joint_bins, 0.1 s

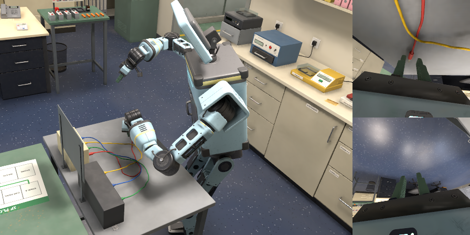R joints 94 74 -85 123 56 -81 75, 464 -398 177, 45 -22 -86, 40 92 -2, 29. L joints 57 22 -62 105 63 -77 -27, 389 -20 45, -3 -50 -86, 100 -7 0, 29. Torso joints 493. Base. Camera 480 1542 1196, -17 -82 -54, -99 13 11

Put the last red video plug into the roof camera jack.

128 128 128 128 128 128 128 66 127 125 126 124 125 131 127 66 128 128 128 128
